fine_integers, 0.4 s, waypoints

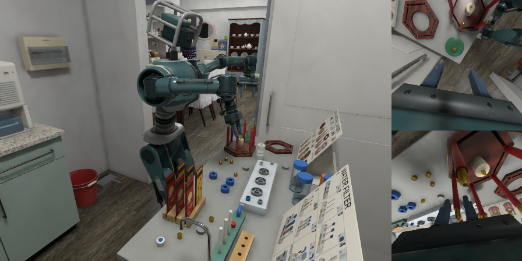R 376 76 957, 39 -13 -91, 32 95 0, 30. L 359 341 1112, 0 0 -100, -98 -18 0, 60. Base. Camera 592 -1092 1436, -35 86 -37, 93 38 1
37557,7553,95746,4412,26895,-930,2981,35926,34090,111244,24081,-20150,22,6036,0,0,0

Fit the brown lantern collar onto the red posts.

37834,5905,103463,4445,27234,-864,2980,42374,30609,103300,26820,-17042,-906,6036,-12,5,0
